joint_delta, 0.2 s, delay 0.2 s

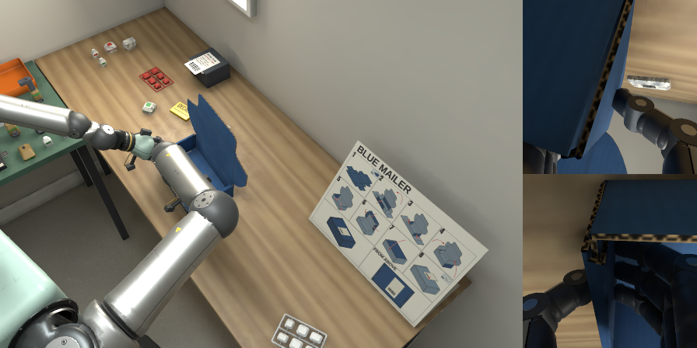R joints 97 5 -113 84 -69 -9 94, 596 -5 38, 30 -7 -95, 24 97 1, 3, tips 0 -12 143, 23 10 144, 0 9 145, -23 7 143. L joints 94 57 -122 106 -10 -18 17, 665 208 72, 69 -38 -62, 38 92 -13, 3, tips 0 10 142, 23 -9 144, 0 -11 145, -23 -14 146. Torso joints 690. Base. Camera 112 -603 1200, 47 37 -80, 62 -78 0

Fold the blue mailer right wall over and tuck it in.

R512349413341430612505497t500526486i500483491m500491497r500489495 L495505499500518504486497t500495498i500502499m500503499r500505498 T499 B500500500
